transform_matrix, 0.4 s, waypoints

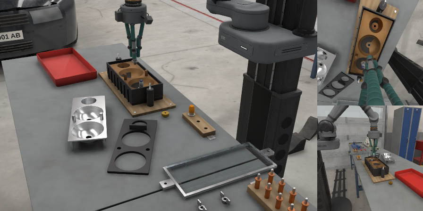R 462 -198 160, 1 0 -100, -50 -87 -1, 14. Base. Camera 946 1074 667, -37 -80 -48, -91 42 0
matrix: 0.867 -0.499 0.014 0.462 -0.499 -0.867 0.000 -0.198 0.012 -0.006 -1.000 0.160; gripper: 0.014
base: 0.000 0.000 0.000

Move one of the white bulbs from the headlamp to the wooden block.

matrix: 0.867 -0.498 0.006 0.430 -0.498 -0.867 0.000 -0.038 0.006 -0.003 -1.000 0.166; gripper: 0.000
